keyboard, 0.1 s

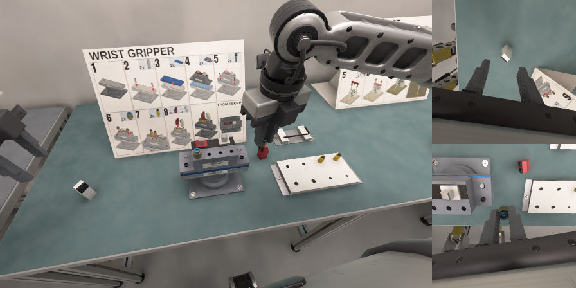R 106 291 263, 0 100 0, 92 0 40, 16. L -350 279 189, 0 100 0, -14 0 99, 46. Base. Head -13 50. Camera 1313, 0 76 65, 100 0 0

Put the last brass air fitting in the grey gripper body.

R> a17 r6 s3 q11 x16
